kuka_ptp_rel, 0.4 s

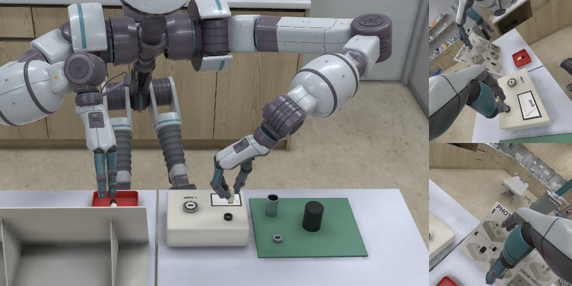R joints 109 58 -50 136 65 -102 65, 610 -197 986, 0 0 -100, 100 0 0, 119, tips 21 -14 152, 30 130 154, 6 130 155. L joints 147 57 -111 117 121 -51 -39, 623 125 894, 0 0 -100, -4 100 0, 6, tips 21 -45 153, 30 -69 155, 5 -74 154. Torso joints 276. Camera 1825 -279 1935, -78 23 -58, 25 97 5

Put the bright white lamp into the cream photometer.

R: PTP_REL {A1 -0.03, A2 -0.04, A3 -0.06, A4 0.04, A5 -0.07, A6 -0.02, A7 0.06}
L: PTP_REL {A1 1.11, A2 -7.16, A3 -1.73, A4 4.99, A5 -6.17, A6 7.43, A7 12.42}
L: GRIP(0.0)
L: SET_thumb({thumb_x 0.0, thumb_y -1.0, thumb_z -0.1})
